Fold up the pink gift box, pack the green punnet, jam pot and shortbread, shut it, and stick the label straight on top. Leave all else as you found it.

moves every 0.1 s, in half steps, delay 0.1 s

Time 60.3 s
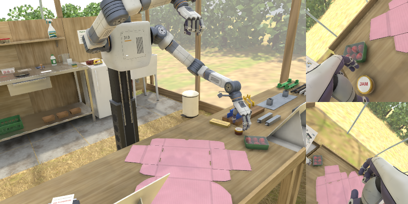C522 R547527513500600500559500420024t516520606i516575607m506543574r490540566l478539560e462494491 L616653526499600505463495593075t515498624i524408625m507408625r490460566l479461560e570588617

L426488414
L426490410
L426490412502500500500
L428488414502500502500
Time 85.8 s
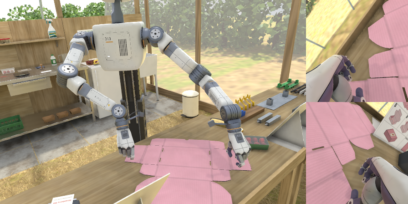C522 R463661472495599515531515406024t516520606i516575607m506543574r490540566l478539560e390564510 L582661449496599515475484595024t516481606i517426607m507457574r490460566l479461559e561582541

R500556508500500500500e509558532 L502556508
R500532506e505536520 L502532506
R500512502e502514508
hold
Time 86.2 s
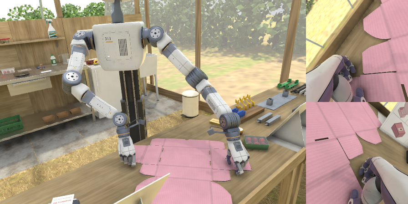C522 R463670473495599515531516406024t516520606i516574607m506543574r490540566l478539560e392574515 L582671451496599515475484595024t516481606i517426607m507457574r490460566l479461559e556585538

Li500500501
Ri500499500
hold
R500502502
R502500512i500500501 L502502510
R505500520 L505502522
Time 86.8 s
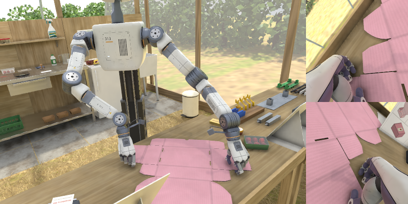C522 R463671473495599515531515406024t516520606i516574607m506543574r490540566l478539560e392575515 L582670451496599515475485596024t516481606i517426608m507457574r490460566l479461559e556585538

R502500514500496500500 L507502546502498500500i499499500
R498502502500490500500 L510502568502496500500
R496502494500488502500 L510502580500496500500
R496502492500488502500 L506502580500496500500
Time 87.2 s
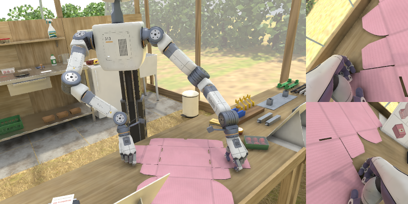C522 R463670475495599514534515407024t516520606i516574608m506543574r490540566l478539560e391575515 L583670459496599515473484595025t516481606i516425607m507457574r490460566l479461559e561586547

R496502492500488500500 L504502578500494502500
R496502490502488500500 L502502578502494502500
R496502490502488500500i499502500 L498502580502494502500
R498500490500488500500 L494502578502496500500i500501500
